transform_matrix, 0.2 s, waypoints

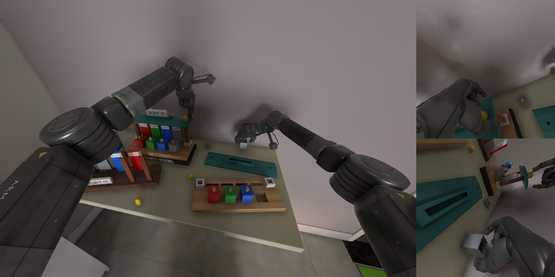R 726 -171 58, 53 -5 -85, 8 100 0, 39, tips 15 10 125, 15 83 125, 7 44 74, -10 40 66, -21 39 60. L 702 95 221, 0 0 -100, -100 -4 0, 35, tips 15 -12 124, 15 -81 125, 6 -43 74, -10 -40 66, -22 -39 60. Base. Camera 123 2 500, 81 2 -58, 3 -100 0
right matrix: -0.844 0.081 0.530 0.726 0.067 0.997 -0.047 -0.171 -0.532 -0.004 -0.847 0.058; gripper: 0.039; thumb: 0.015 0.010 0.125; index: 0.015 0.083 0.125; middle: 0.007 0.044 0.074; ring: -0.010 0.040 0.066; little: -0.021 0.039 0.060
left matrix: 0.039 -0.999 -0.003 0.702 -0.999 -0.039 0.003 0.095 -0.003 0.003 -1.000 0.221; gripper: 0.035; thumb: 0.015 -0.012 0.124; index: 0.015 -0.081 0.125; middle: 0.006 -0.043 0.074; ring: -0.010 -0.040 0.066; little: -0.022 -0.039 0.060
base: 0.000 0.000 0.000

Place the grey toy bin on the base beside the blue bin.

right matrix: -0.844 0.082 0.530 0.726 0.067 0.997 -0.047 -0.172 -0.532 -0.004 -0.847 0.046; gripper: 0.038
left thumb: 0.015 -0.013 0.124
